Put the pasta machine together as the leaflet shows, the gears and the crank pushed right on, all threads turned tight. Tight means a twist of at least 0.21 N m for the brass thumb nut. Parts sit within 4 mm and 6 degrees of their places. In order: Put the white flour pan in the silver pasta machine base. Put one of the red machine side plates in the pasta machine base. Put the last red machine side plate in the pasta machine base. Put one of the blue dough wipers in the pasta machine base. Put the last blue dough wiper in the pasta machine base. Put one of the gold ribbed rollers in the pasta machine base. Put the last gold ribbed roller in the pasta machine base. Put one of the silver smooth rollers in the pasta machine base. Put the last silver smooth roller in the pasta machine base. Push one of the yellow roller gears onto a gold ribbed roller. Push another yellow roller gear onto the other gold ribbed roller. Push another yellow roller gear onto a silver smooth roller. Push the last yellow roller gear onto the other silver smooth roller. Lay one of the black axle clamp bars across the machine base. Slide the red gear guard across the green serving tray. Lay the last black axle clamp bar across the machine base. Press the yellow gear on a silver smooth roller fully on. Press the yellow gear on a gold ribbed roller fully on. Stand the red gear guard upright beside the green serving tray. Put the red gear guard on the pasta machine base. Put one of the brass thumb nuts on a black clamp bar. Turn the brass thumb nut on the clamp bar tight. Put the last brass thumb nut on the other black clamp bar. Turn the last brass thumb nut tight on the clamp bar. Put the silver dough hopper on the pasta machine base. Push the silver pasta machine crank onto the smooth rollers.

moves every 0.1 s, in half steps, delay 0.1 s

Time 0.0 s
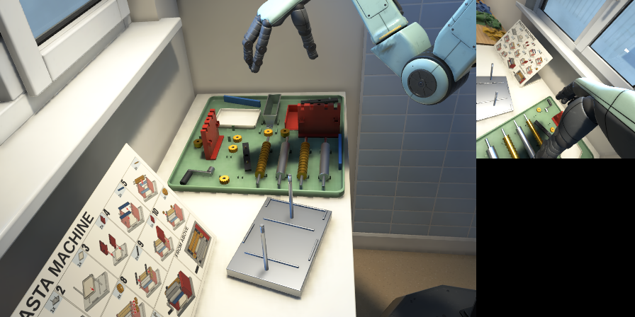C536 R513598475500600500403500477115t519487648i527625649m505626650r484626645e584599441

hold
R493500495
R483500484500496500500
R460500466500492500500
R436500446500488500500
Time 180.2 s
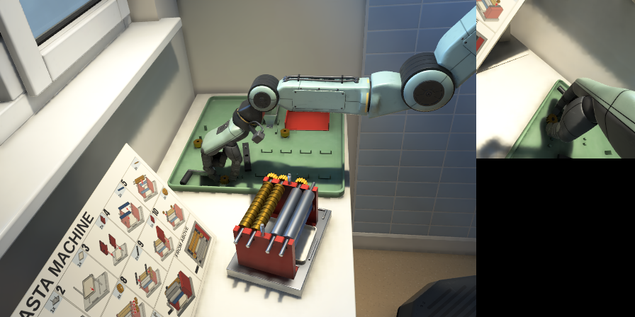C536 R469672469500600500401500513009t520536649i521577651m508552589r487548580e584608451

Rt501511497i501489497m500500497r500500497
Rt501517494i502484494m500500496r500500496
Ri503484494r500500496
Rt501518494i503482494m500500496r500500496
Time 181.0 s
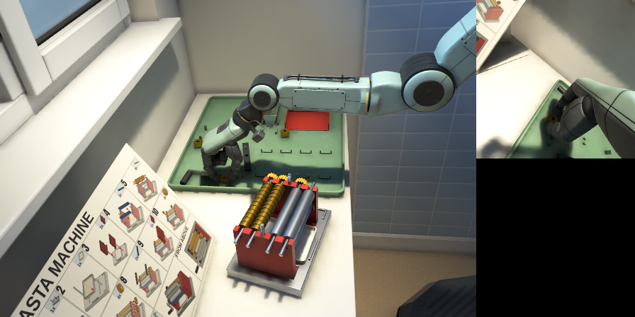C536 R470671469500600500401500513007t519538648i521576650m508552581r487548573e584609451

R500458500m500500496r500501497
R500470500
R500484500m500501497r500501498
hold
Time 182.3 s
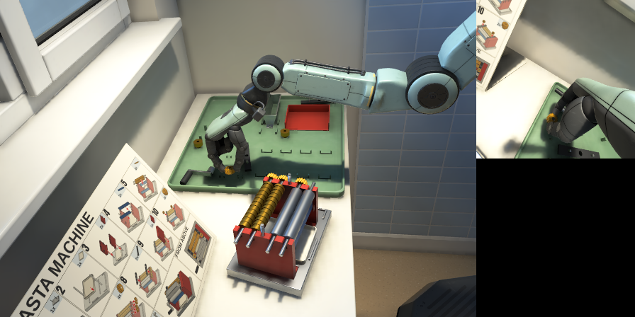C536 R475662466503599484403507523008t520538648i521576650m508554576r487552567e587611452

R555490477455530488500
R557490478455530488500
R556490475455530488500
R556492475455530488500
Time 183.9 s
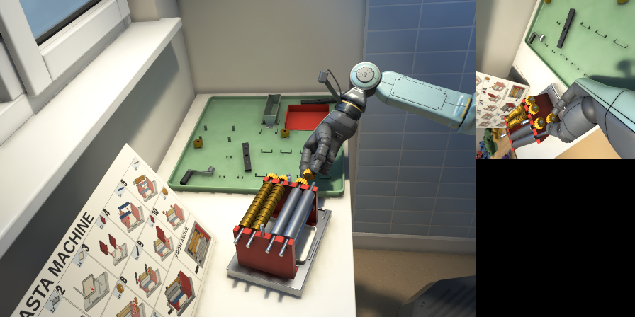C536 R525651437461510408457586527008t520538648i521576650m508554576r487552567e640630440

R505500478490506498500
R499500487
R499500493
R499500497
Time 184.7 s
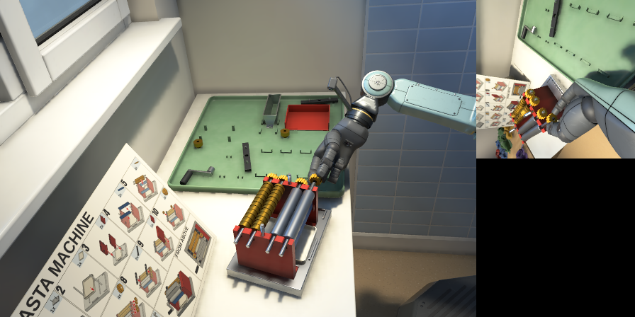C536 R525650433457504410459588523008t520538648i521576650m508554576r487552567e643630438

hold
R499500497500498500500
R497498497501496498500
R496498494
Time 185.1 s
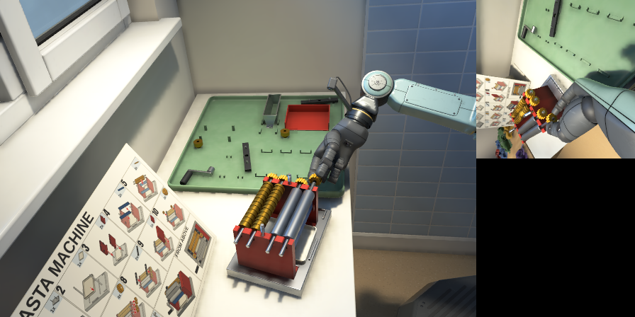C536 R525650433458504409459588523008t521538649i521575650m508554576r487552567e643630438

R495500491
R496500490
R497500490502500501500
R497500490
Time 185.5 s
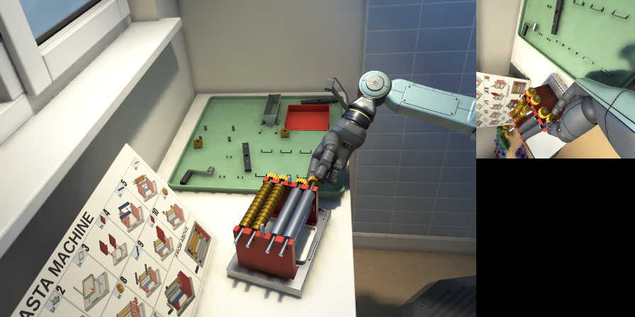C536 R524650431459505409459588523008t521538649i521575650m508554576r487552567e642630439

R496500490
R496500490
R496500490
R497500492
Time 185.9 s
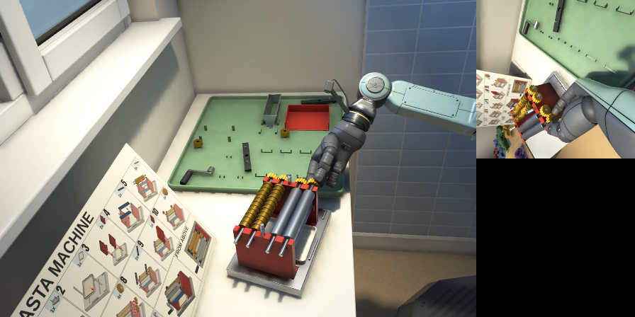C536 R523650429459505409459588524008t521538649i521575650m508554576r487552567e642630438

hold
R498500499
hold
hold
Rt501515496i502483495
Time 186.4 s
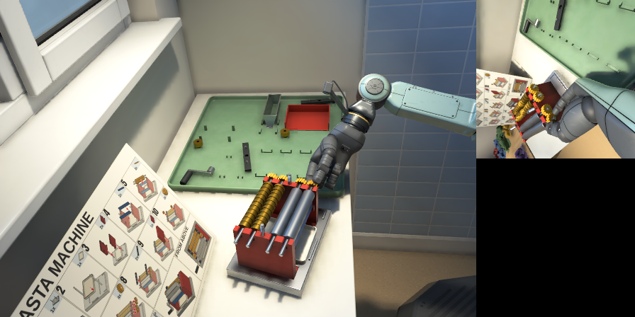C536 R523650428459505409459588524008t521538649i521575650m508554576r487552567e642630438

Rt500507498i501492498
Rt500499500i501500500
Ri500501500
Ri500501500
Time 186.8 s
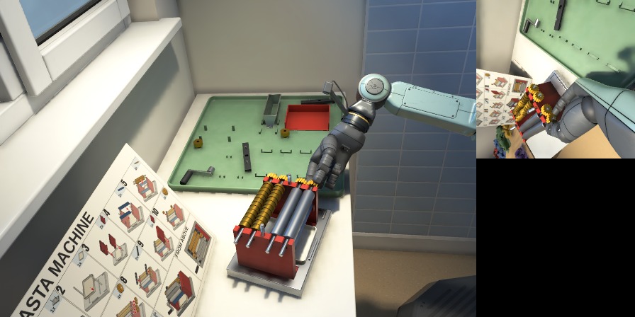C536 R523650428459505409459588524010t520536649i521576651m508554576r487552567e642630438

R502500501t500499500
R504500506t500498500i500501500
R505498513t500494500i499505500m500499502r500499502
R508498527502498501500i499505499m500501504r500498506
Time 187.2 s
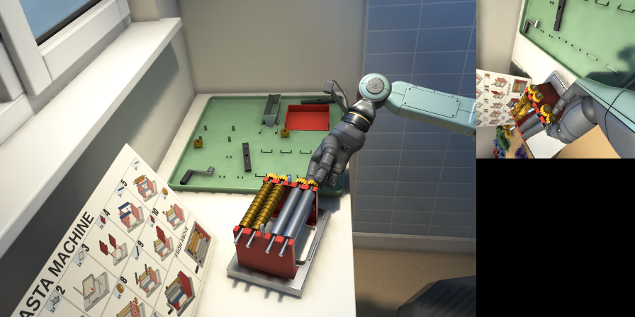C536 R523650429459505409459588524013t520534649i521578651m508554576r487551567e642630438

R511500541506494502500t500501500i500499500m500498509r500497508
R502502553514488503500t499504500i500496500m499498509r500498508
R488500556523482507500m499499504r500499506
R472500553532476511500m500500503r500500504
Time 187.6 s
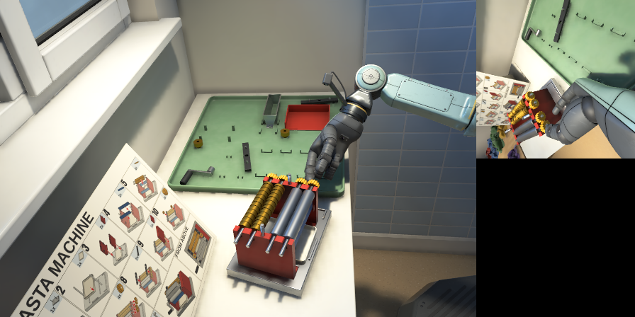C536 R524651440467513407454584529012t520534649i520578651m508552585r487548577e636629442

R462500549538472513500m500500503
R459500546540470512500m500500503
R460498544542470513500m500500503r500500501
R460498544541468515500
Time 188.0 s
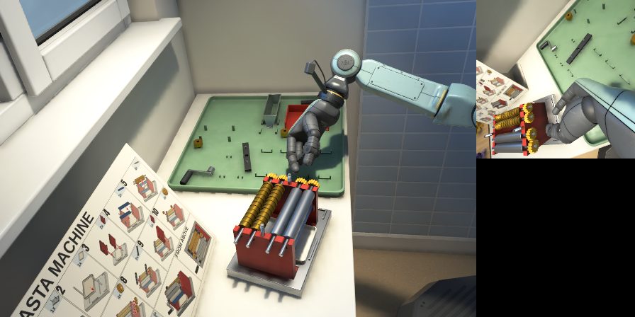C536 R517652449483535408440570538011t519535649i520578651m508552588r487548579e625627449

R460500544540468512500
R458500543542470513500
R459500542541470515500
R462500541541470515500
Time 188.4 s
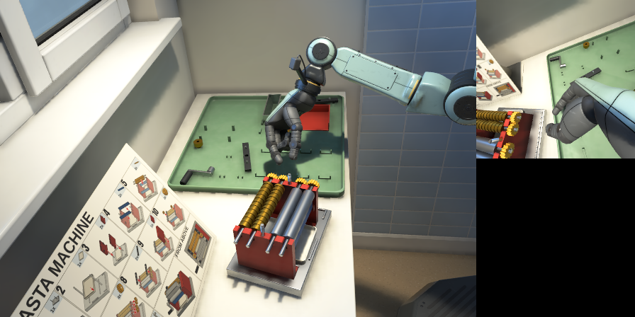C536 R509653460499562421423550540011t519535649i520578651m508552589r487548580e611623455

R464500541541470515500
R464500541540472514500
R464502541541470515500
R464502541541470515500
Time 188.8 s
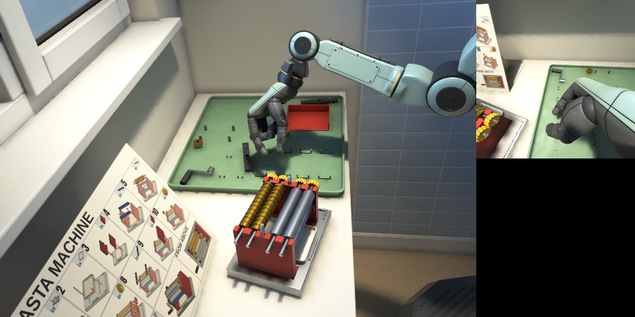C536 R501654470507583445410530533011t519535649i520578651m508552589r487548580e602618458

R464502539541470515500
R464502539541470515500
R465506538540470514500
R465506538540470514500
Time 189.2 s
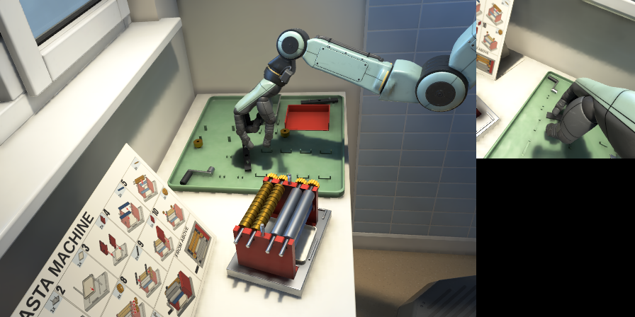C536 R493655480507597475402511516011t519535649i520578651m508552589r487548580e597615459

R470508537538472513500
R477516530530478510500
R483520521522484509500
R490520513513492505500
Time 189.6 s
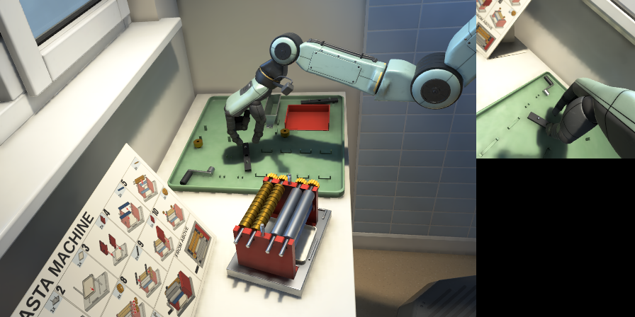C536 R486659489500600503400500497011t519535649i520578651m508552589r487548580e594613460

R496516505506498502500
R500508500
hold
R500500500
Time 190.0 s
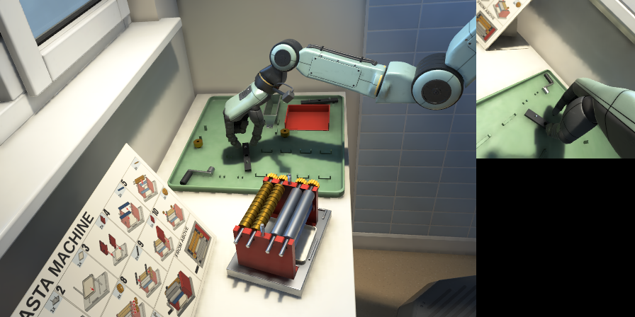C536 R485661490499600505400499496011t519535649i520577651m508552589r487548580e594613459

hold
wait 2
R500512500
R500526500501500498500
R499542502
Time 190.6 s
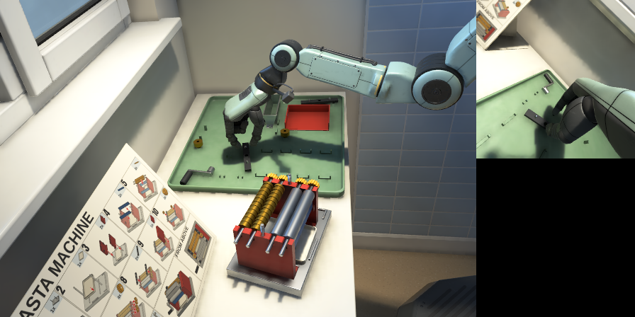C536 R485662490499600505400499496011t519535649i520578651m508552589r487548580e594613459

R498548504501498498500t500502500i500497500
R499536502501500498500t500505500i501493500
R499518502t500505500
R500508500t500505500i501493500
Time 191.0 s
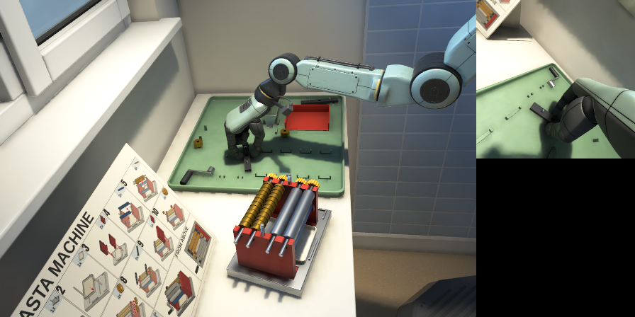C536 R485671491501600506400501496008t520537649i521575651m508552589r487548580e593613460

Rt500503499i501496499
Rt501508497i502490496m500500498r500500498
Rt501514495i502485494m500499496r500500496
Rt501516495i502485494
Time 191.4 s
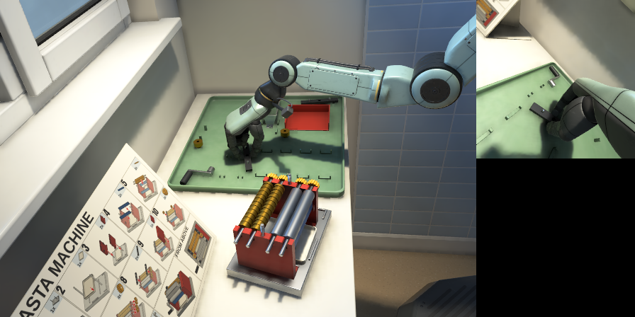C536 R485672491501600506400501496004t519538649i522571651m508552589r487548579e593613460

Rm500500496r500500496
R500494500i502486495m500500496r500500497
R500486500t502515496m500500496r500500497
R500470500t503515496m500500496r500501497
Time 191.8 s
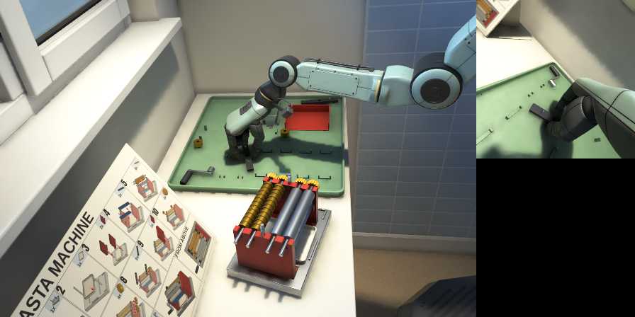C536 R485672491501600506400501496003t519539648i521570650m508552584r487548574e593613459

R500456500
R499458502m500500496r500501497
R499470502
R500486500m500501497r500501497
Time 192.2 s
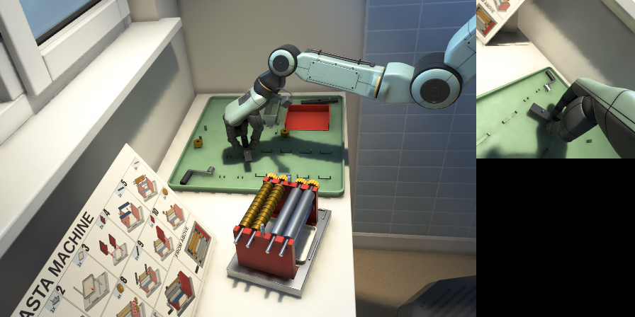C536 R485664491501600506400501496003t519539648i521570650m508552580r487549571e593613460

R500496500
hold
Rm500501499r500502499
R501498498501498498500
R500492489501496498500
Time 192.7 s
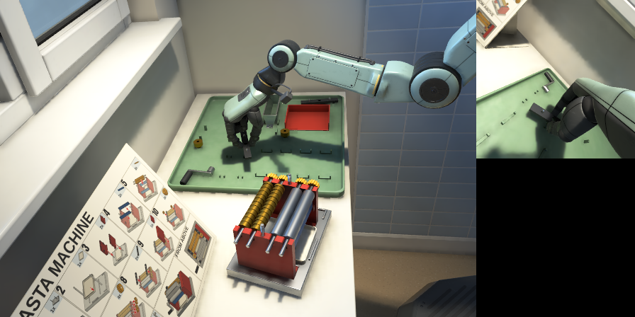C536 R485662491501600506400501496004t519539648i521570650m508553577r487551568e593613460

R497484475500492500500
R497472449498486499500
R495458427498480499500
R494446409498474499500
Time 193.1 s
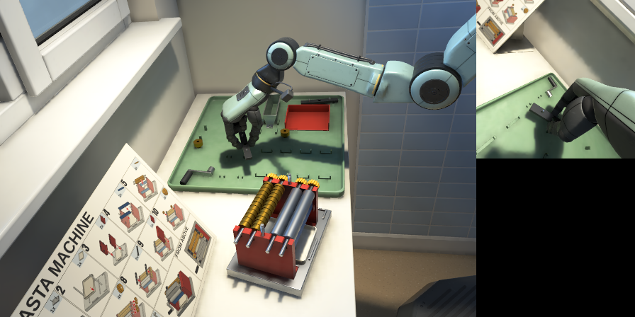C536 R484659485501600506401502489004t519539648i521570650m508554576r487552567e592613458

R496440399498470499500
R498438395498468499500
R498440393496468498500
R502448390496468498500
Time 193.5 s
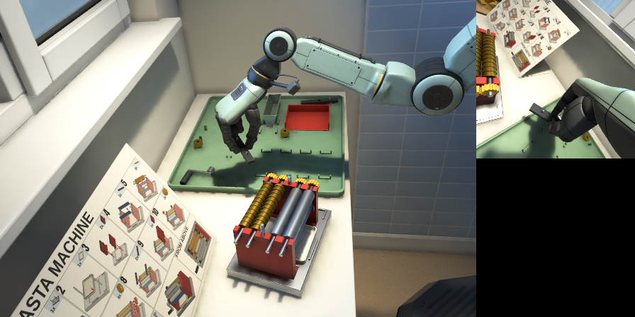C536 R484646463500600506405502468004t519539648i521570650m508554576r487552567e590613452

R505458388496468498500
R508468385496466498500
R509478383496464498500t503516495i502486496
R512486382496464498500
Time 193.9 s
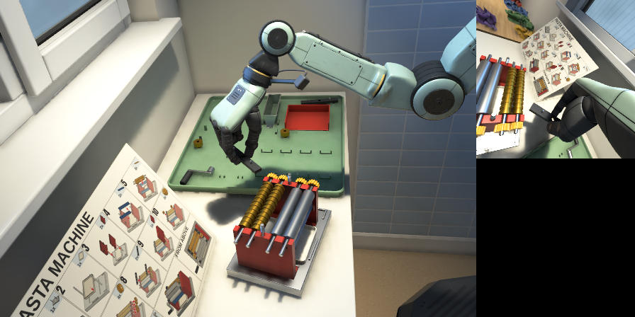C536 R485637438500600504416502446004t519539648i521570650m508554576r487552567e587611446

R516488383496466498500
R519488385496466498500
R520490387498466499500
R522492394498468499500
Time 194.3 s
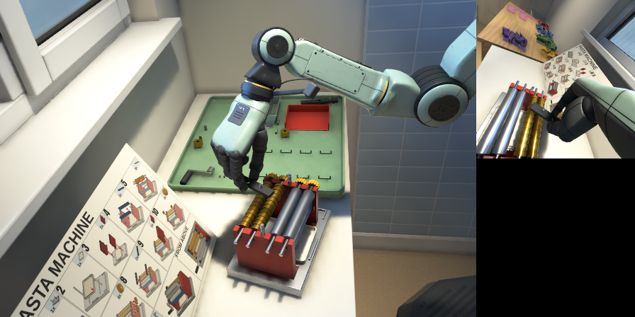C536 R488634412500600502433502425004t520540648i521571650m508554576r487552567e584610437

R521498407496472498500
R517506433496478498500
R510514459498486499500
R506514481
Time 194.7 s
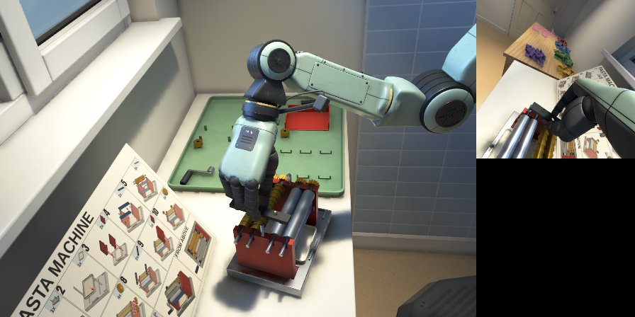C536 R493633392500600502451501413004t520540648i521571651m508554576r487552567e582608430

R502510494497498501500
hold
R501502503
hold
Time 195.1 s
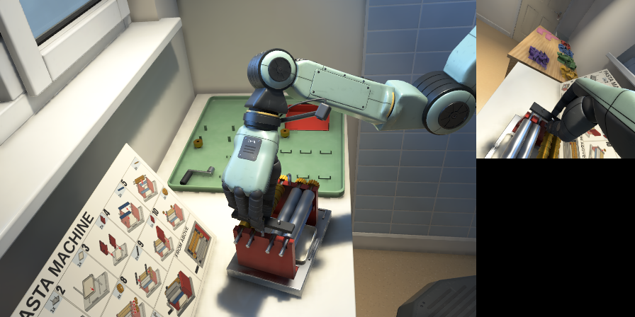C536 R493636389499600501454500411004t520540648i521571651m508554576r487552567e583609429

R500502500
hold
hold
hold
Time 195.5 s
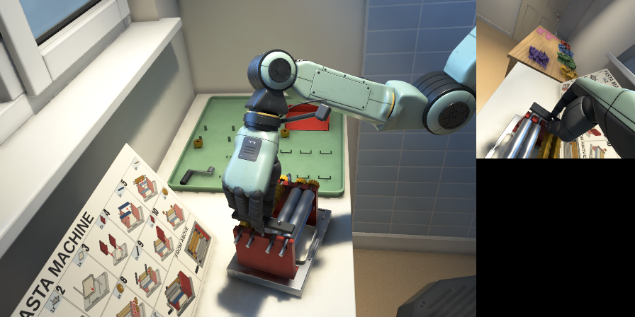C536 R493636389499600500454500411004t520540648i521571651m508554576r487552567e583609429

R499500502
R498500504497496501500
R498502506495494502500
R500504506495496502500
R500508504496498500500
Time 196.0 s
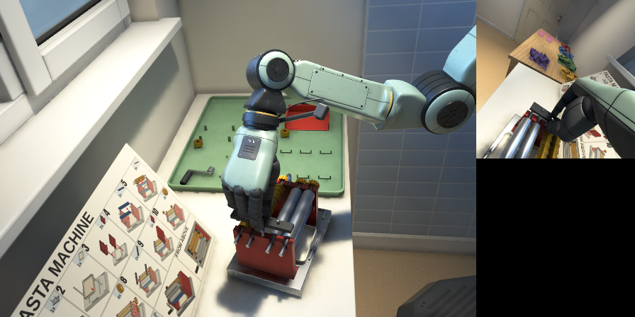C536 R493636390498600498456497410004t520540648i521571651m508554576r487552567e583609430

R499510502
R500510500
R500510500
R500508500
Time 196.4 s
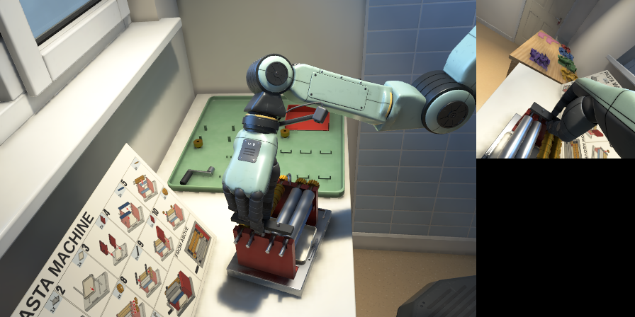C536 R493639390498600497457496410004t520540648i521571651m508554576r487552567e583609431

hold
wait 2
R501502498
R501506498
R500510500
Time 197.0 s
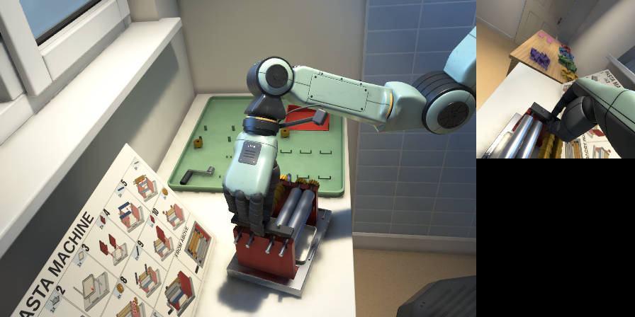C536 R493640390498600497457496410004t520540648i521571651m508554576r487552567e584609431

R500512500
R501512498
R501508498500498500500t503514496i503484495
hold
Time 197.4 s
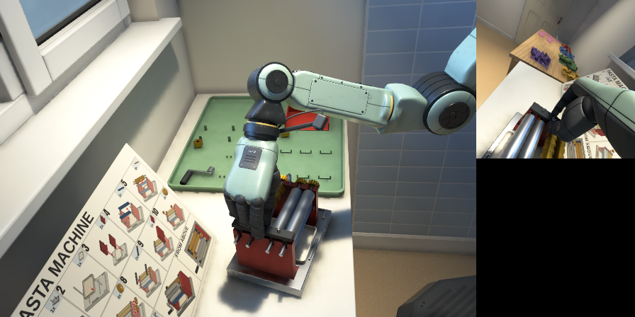C536 R493642390499600497457496410004t520540648i521571651m508554576r487552567e584610431

R500502500
hold
hold
hold
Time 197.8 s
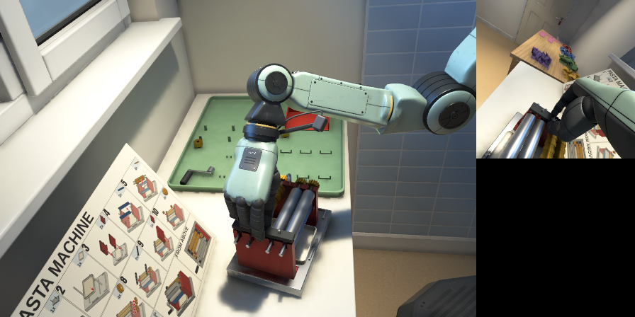C536 R493643390499600497457496410004t520540648i522571651m508554576r487552567e584610431

hold
R499504502497502501500
R497506501
R498510499
R500514500
R500516500
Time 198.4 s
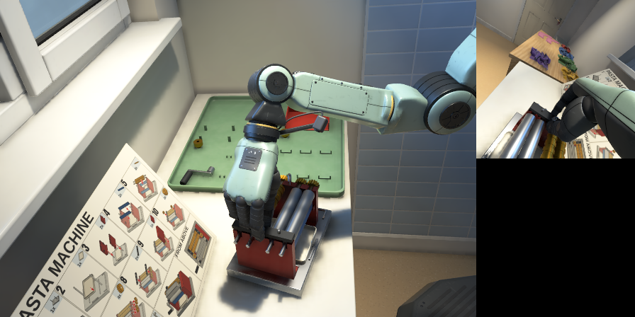C536 R493643390498600495457495410004t521540648i522571651m508554576r487552567e585610431

R498500499
hold
hold
hold
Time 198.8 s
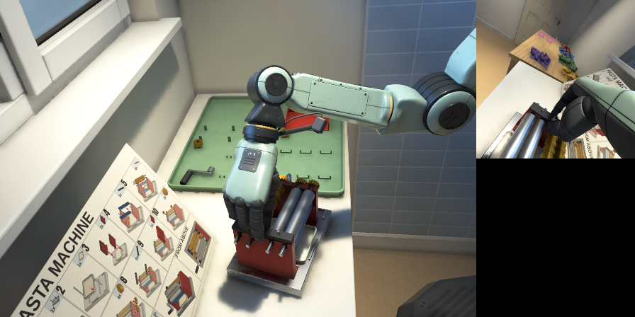C536 R492643390498600496457495410004t521539649i522570651m508554576r487552567e585610431

hold
hold
hold
hold
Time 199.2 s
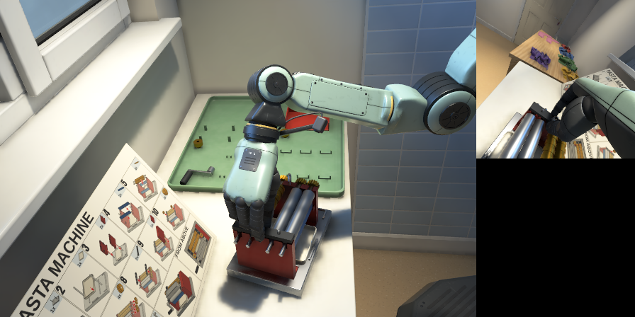C536 R492643390498600496457495410004t521539649i522570651m508554576r487552567e585610431

R501498498499500502500
R501498498501498503500
hold
R501498498500500500500
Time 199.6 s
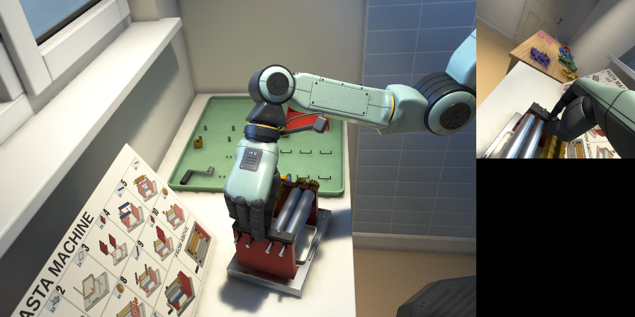C536 R493643390497600496457495410004t521539649i522570651m508554576r487552567e585610431

hold
hold
hold
R499500497
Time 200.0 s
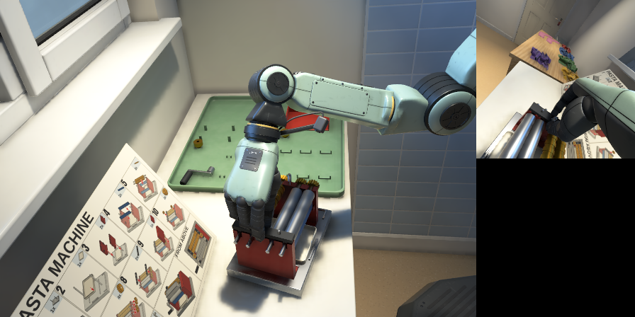C536 R493643390497600496457495410004t521539649i522570651m508554576r487552567e585610431

R499502497
R499504497
R499508497
R499508497
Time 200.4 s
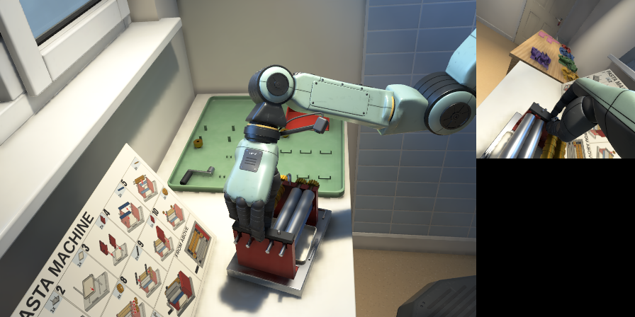C536 R493643390497600496457495410004t521538649i522570650m508554576r487552567e585610431

R499508497
R499506497
hold
hold
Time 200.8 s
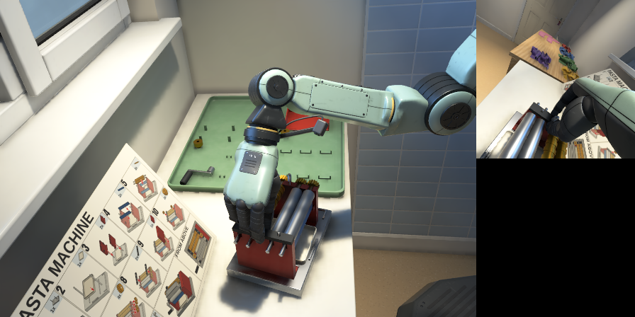C536 R492644390497600496457495410004t521538649i522569650m508554576r487552567e585610431

hold
R499500497502500501500
R501498498
R501496498
hold
R501496498
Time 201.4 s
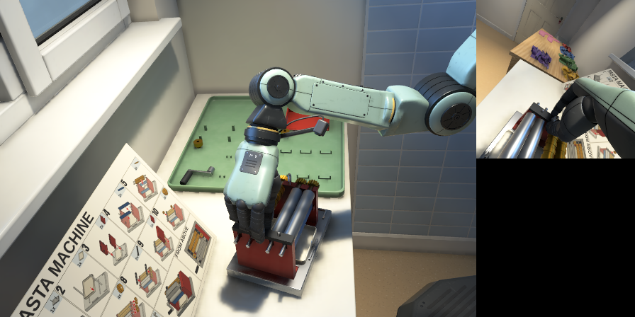C536 R492644390497600497457496410004t521538649i522570650m508554576r487552567e585610430

R501496498501500503500
hold
hold
hold
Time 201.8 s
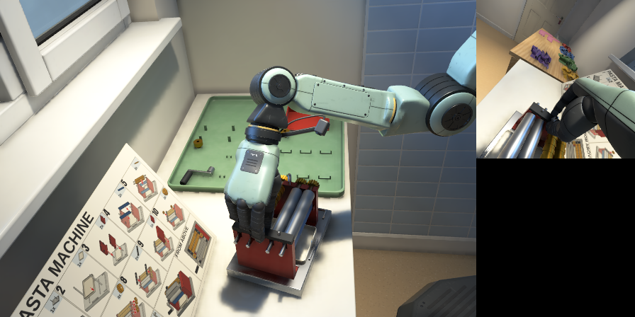C536 R492644390496600497457496410004t521538649i522570650m508554576r487552567e586611430

hold
R499500497
R499502497501498498500
R500504496t501516495i502487495
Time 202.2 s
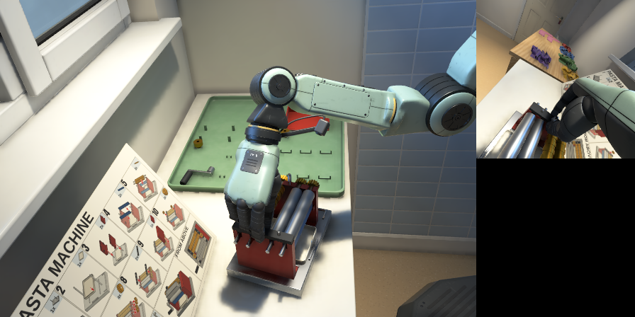C536 R492644390496600497457496410005t521538649i522569650m508554576r487552567e586611430

R498506495
R498506495
hold
hold
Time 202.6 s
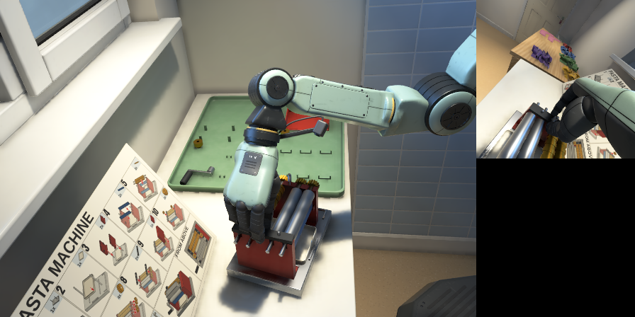C536 R492644389496600498458496409005t521537649i523568650m508554576r487552567e585610430

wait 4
Ri501489496
hold
hold
hold
R498500499
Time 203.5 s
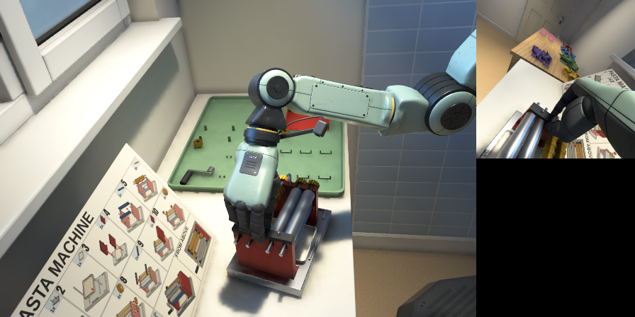C536 R492644389496600498458497409005t521537649i522569650m508554576r487552567e585610430

hold
hold
hold
R500502496t501513497i501491497
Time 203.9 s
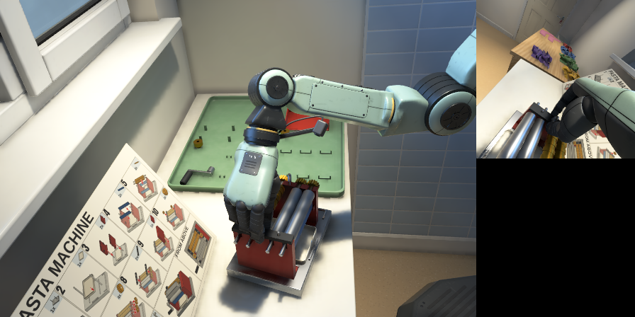C536 R492644390497600498458497409005t521537649i522569650m508554576r487552567e585610430

Rt500504499i500497499
R500502496t500499500i500501500
hold
Ri500501500
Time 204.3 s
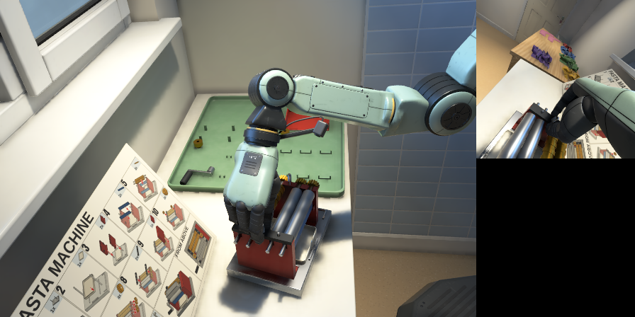C536 R492644389496600498458496409008t520535649i522569650m508554576r487552567e585610430

Rt500501500i500502500
R501496498t501499499i500504500
R501490498t501498499
R500476500
R500466500t500499500
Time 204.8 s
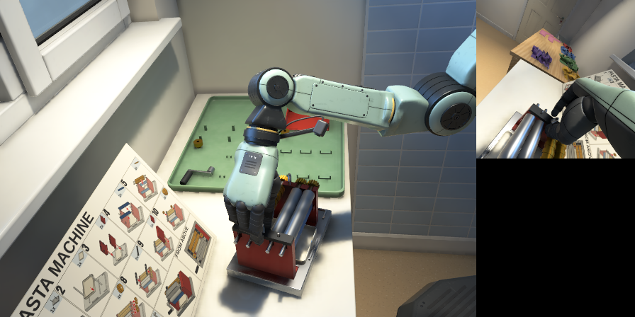C536 R492644389496600498458496409012t521533649i522573650m508554576r487552567e585610430

R500468500t499501500i499503500m500500502r500498504
R500478500t499502500m500500505r500499506
R500488500t499503500i499503500m500497507r500499506
Rm500499508r500499506
